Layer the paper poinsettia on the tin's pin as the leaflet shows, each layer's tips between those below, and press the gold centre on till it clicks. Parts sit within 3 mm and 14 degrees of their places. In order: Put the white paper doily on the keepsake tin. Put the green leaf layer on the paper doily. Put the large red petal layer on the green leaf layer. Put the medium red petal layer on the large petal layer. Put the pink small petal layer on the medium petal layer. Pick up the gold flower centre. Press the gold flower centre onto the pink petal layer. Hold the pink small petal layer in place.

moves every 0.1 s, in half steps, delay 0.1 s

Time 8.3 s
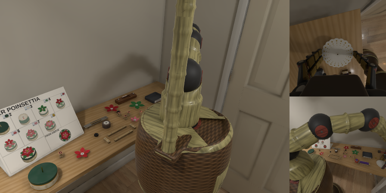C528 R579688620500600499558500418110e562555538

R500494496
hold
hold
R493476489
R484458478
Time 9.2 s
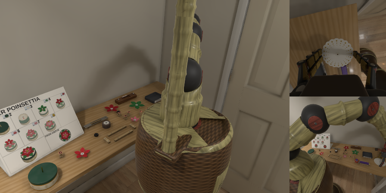C528 R570678610500600501561501421110e556535532

R429482417496490500500
R429484417498488500500
R429486417498488502500
R429490415498488502500
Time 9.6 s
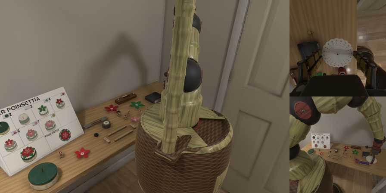C528 R554675593501600501567500426110e547522526

R429492415498486502500
R429494415498486502500
R429494415498486500500
R429496415498484500500
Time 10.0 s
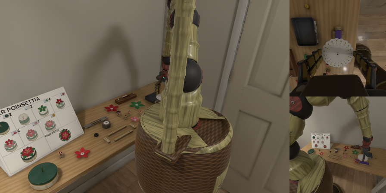C528 R538674575500600500574500433110e537514519

R429496417498484502500
R429498417500482502500
R429500417500480502500
R429500415498480502500
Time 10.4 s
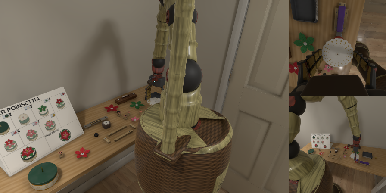C528 R524674560500600500581500442110e529510515

R429498415498480502500
R429496419500478502500
R429496417500476500500
R427494417498476500500
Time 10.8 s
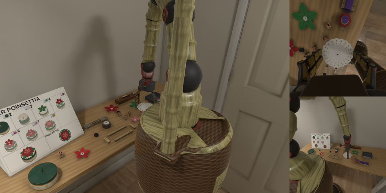C528 R508674542500600500590500456110e517506508

R427494417498474502500
R429494417498472502500
R429494417500472502500
R427496417500472502500
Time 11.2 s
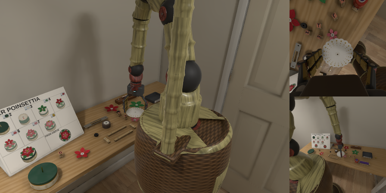C528 R491673525501600500597499475110e504503499

R427494417498470502500
R427494417498468502500
R427494417498468502500
R429496417498470502500
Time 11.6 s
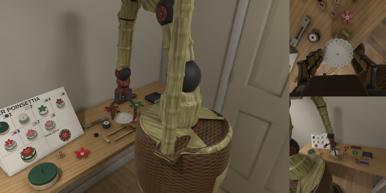C528 R475673507501600500600499497110e491502487

R429494417498470502500
R427494417498468502500
R427494419498468502500
R427496419498470502500
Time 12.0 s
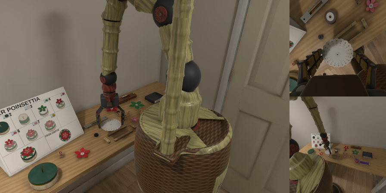C528 R459672489501600500598499521110e479501473

R429496419498472502500
R427494419498472502500
R427494419498472502500
R429494421498474502500
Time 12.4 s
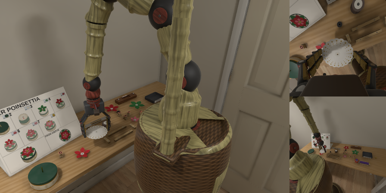C528 R442672471501600501591499542110e470502459

R431494423498476502500
R432496426498478502500
R440496434498480502500
R449494445498484502500
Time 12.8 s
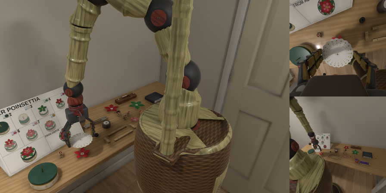C528 R427672454501600501581499558110e463504446

R464496459498490502500
R474496472498492502500
R487496485
hold
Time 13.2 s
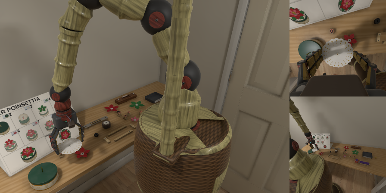C528 R418671445500600500575500566110e460506440

hold
hold
hold
hold
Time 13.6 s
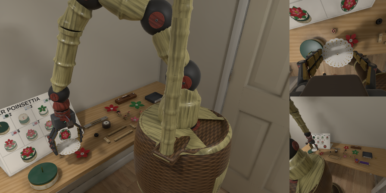C528 R417671444500600500575500566110e460506439

R502498502
R504498504
hold
hold
hold
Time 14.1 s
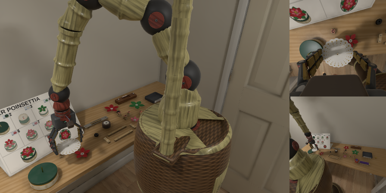C528 R417672445500600500575500566110e460506440

R497482494500498500500
R489468485500496500500
R475466470500492500500
R462476452500488500500
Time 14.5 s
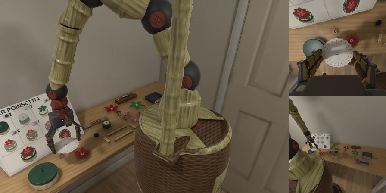C528 R414667441500600500573500569110e461504437

R449490439500486500500
R444504435498486500500
R447518439498488500500
R454526448498490502500
